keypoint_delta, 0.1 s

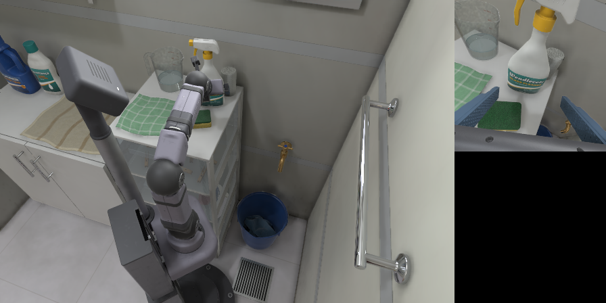R -72 718 887, 7 70 71, 99 -11 0, 128. Camera 1950, 0 77 64, 100 1 0

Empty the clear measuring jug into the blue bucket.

R457484506477491489477505517
